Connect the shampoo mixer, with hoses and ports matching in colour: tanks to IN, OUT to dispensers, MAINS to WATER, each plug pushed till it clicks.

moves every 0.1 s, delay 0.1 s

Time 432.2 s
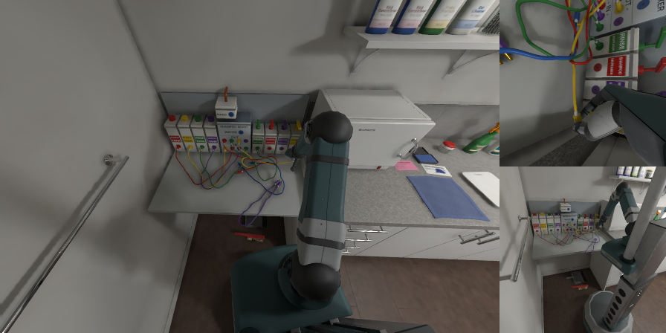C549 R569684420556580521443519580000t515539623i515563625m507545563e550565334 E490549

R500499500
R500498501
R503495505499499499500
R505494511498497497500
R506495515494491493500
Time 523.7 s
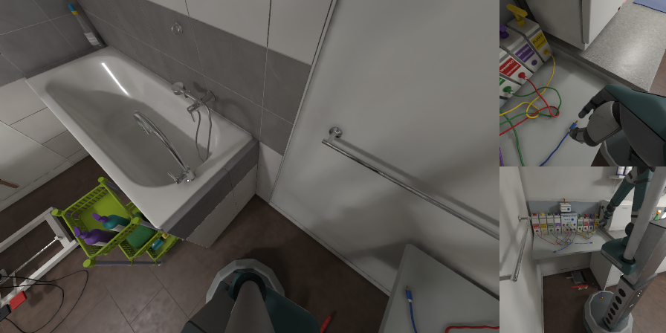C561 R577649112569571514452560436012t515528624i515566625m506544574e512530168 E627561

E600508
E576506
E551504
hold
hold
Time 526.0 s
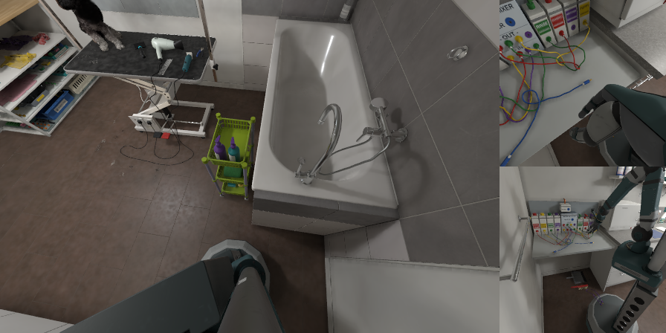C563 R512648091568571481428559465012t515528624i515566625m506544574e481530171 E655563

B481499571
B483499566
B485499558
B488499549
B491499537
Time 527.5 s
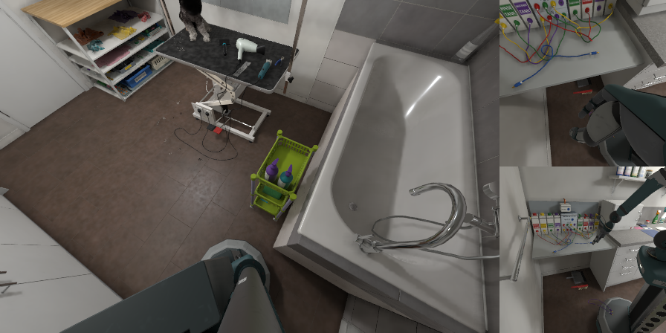C563 R512649091568571480427560466012t515528624i515566625m506544574e479530175 E655563

B435500498
B438500498
R500500500 B445500498
B454500499
B466500499
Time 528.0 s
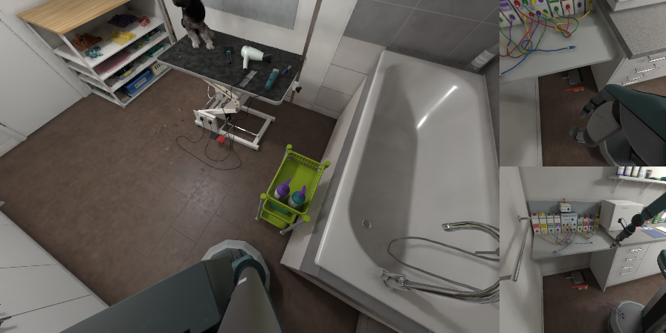C563 R512648091568571480428560466012t515528624i515566625m506544574e481530171 E655563

B478500500
hold
hold
hold
hold
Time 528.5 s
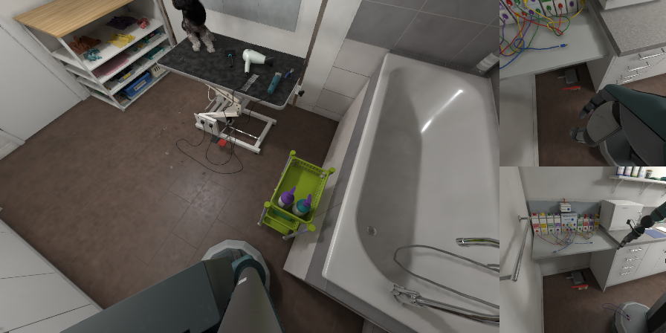C563 R512648091568571480428560466012t515528624i515566625m506544574e481530172 E655563

hold
hold
hold
hold
hold
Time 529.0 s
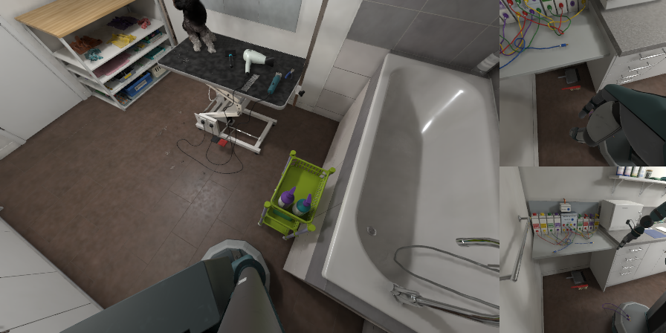C563 R512648091568571480427560466012t515528624i515566625m506544574e481530172 E655563

E498500
E490500
E475500
E455500
E433499
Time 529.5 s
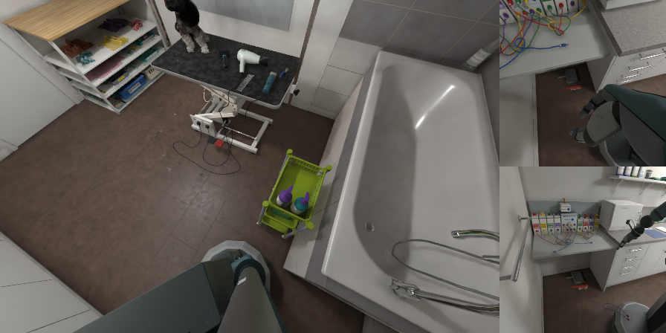C563 R520648092569571484429560462012t515528624i515566625m506544574e484530171 E652563

E410499
E390498
E370498
E354498
E338498
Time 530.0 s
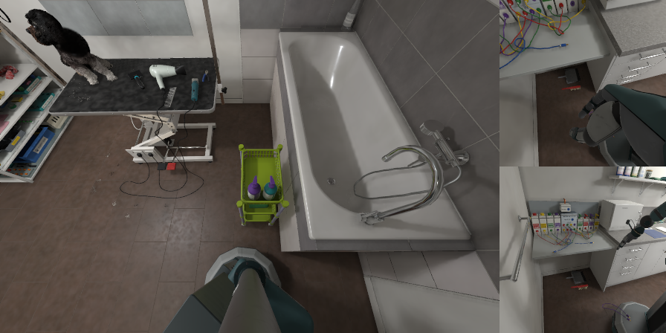C563 R588649119568571520458560432012t515528624i515566625m506544574e518530170 E622562

E326497
E316497
E310497
E307497
E306497
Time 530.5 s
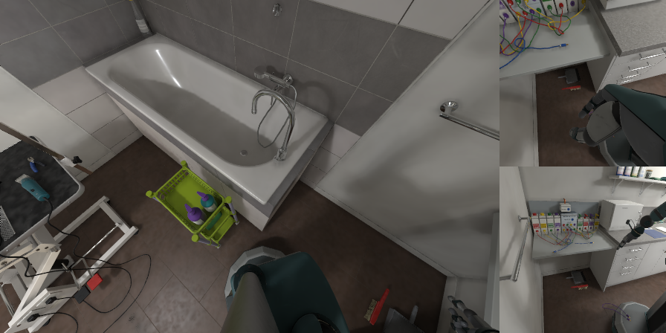C562 R645649234524571566530560425012t515528624i515566625m506544574e562530208 E568562

E308497
E314498
E322498
E334498
E347498
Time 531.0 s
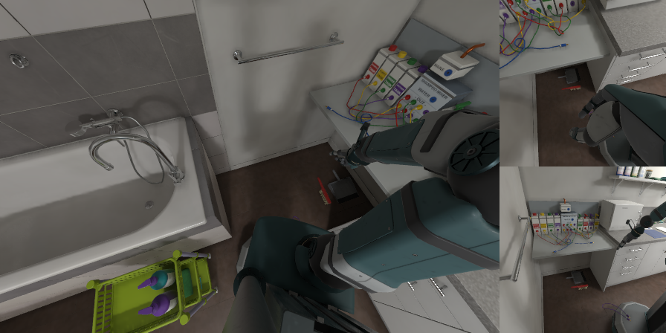C561 R570649358453571553580560490012t515528624i515566625m506544574e553530274 E507561

E363498
E382498
E402498
E424499
E447499
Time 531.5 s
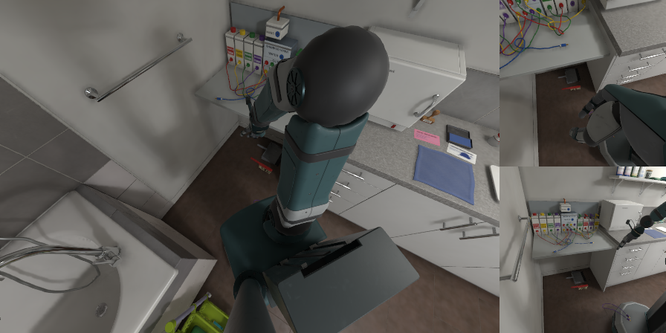C560 R490649375432571519572560536012t515528624i515566625m506544574e522531295 E474560

hold
hold
hold
hold
hold
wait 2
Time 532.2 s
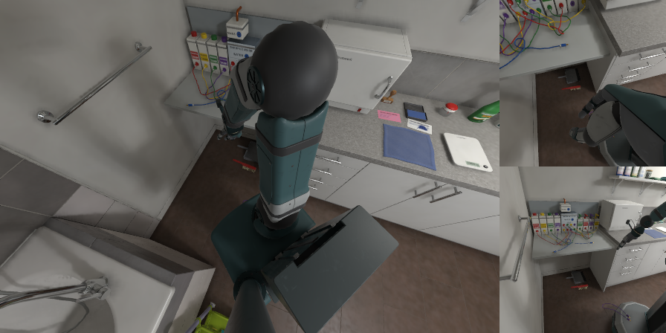C560 R470649371430571509566560545012t515528624i515566625m506544574e514531297 E466560

hold
R500502500
R500505500e500505500
R500509500e500509499
R500512500e501513498
R500514500e500515499
R500518500e500518499
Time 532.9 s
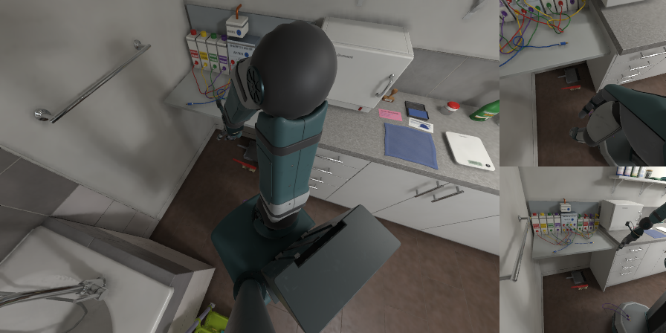C560 R470650371430571509566560545012t515528624i515566625m506544574e513531297 E466560

R500521500e500521500
R500524500e499523502
R500526500e498523504
R500525500e498522503
R500522500e500522501
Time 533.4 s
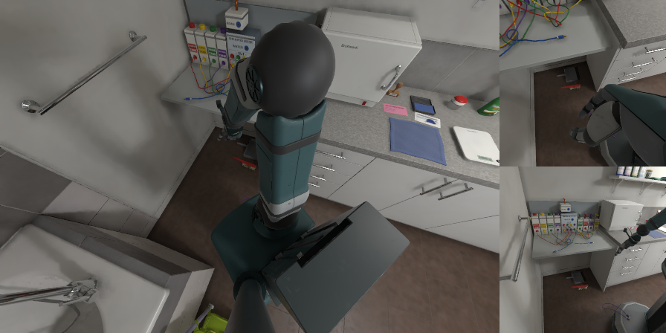C560 R470651371430571509566560545012t515528624i515566625m506544574e513531298 E466560

R500522500e500522500
R500522500e500522500
R500522500e500522500
R500521500e500522500
R501522500e500522500
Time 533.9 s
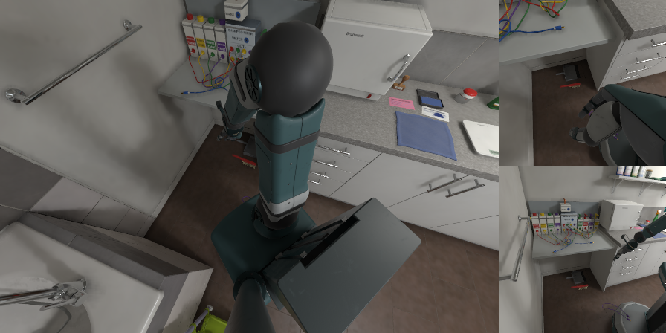C560 R470651371430571509566560545012t515528624i515566625m506544574e513531298 E466560

R500521500e500522500
R500520500e500521499
R500521500e500521500
R500522500e500522500
R500523500e500522501
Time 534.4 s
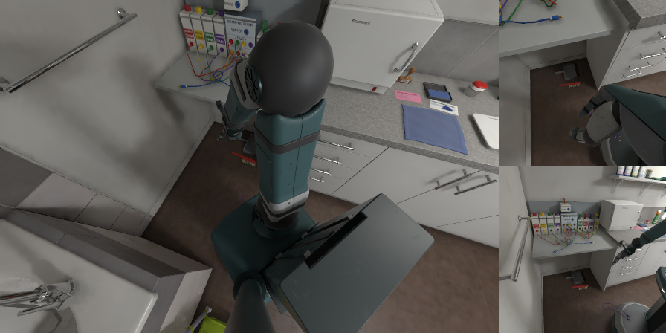C560 R470651371430571509566560545012t515528624i515566625m506544574e513531298 E466560

R500522500e500522500
R501521500e500522499
R500520500e501522499
R500520500e500521499
R500521500e500521500
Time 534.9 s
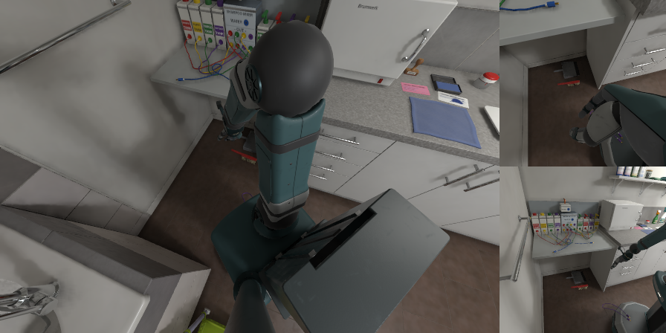C560 R470651371430571509566560545012t515528624i515566625m506544574e513531298 E466560

R500523500e500522501
R500522500e500522500
R500522500e500522501
R500521500e500521500
R500521500e500521500
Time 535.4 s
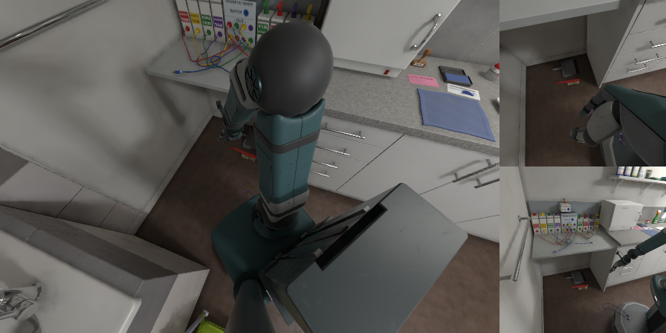C560 R470651371430571509566560545012t515528624i515566625m506544574e513532299 E466560

R500520500e501521499
R500521500e500521499
R500522500e500522500
R500522500e500522500
R500521500e500522500
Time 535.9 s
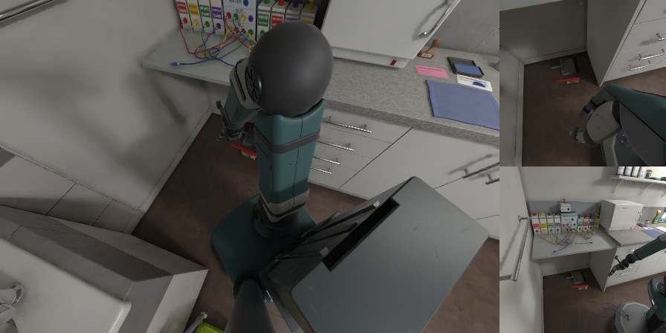C560 R470651371430571509566560545012t515528624i515566625m506544574e513531298 E466560

R500521500e500521500
R500522500e500521501
R501521500e500521500
R501520500e500521499
R500521500e500521500
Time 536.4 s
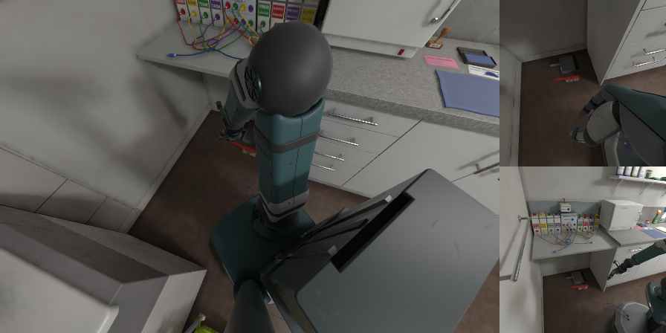C560 R470651371430571509566560545012t515528624i515566625m506544574e513532298 E466560

R500521500e500521500
R500521500e500521500
R500520500e500521500
R500519500e501521499
R500516500e502520496
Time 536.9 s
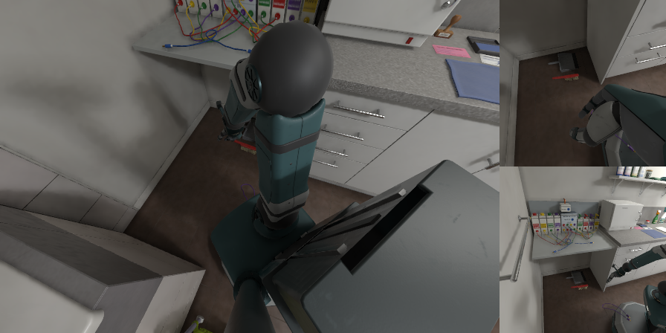C560 R470651371430571509566560545012t515528624i515566625m506544574e513531298 E466560

R500512500e502518495
R500509501e501512497
R500506501e500506500
hold
hold
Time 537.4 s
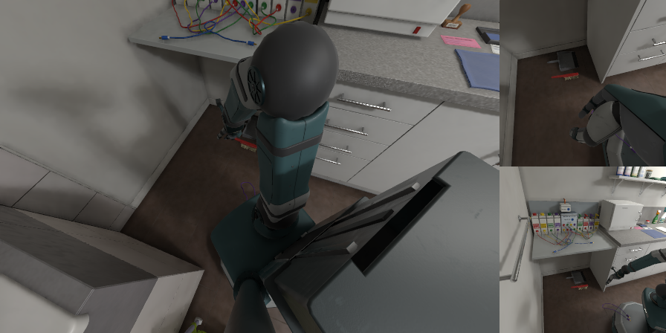C560 R470649372430571509566560545012t515528624i515566625m506544574e514531297 E466560

R500502499
R500511500498500499500
R500522501496500498500
R501537503490499495500
R501549503484499492500
